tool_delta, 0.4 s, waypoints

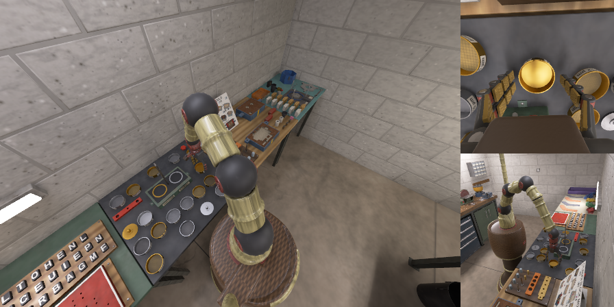R -210 909 604, 0 100 -1, 76 -1 -65, 96. Base. Camera 961, 0 79 62, 100 0 0

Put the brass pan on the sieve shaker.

R500499516500500500474 B500500500
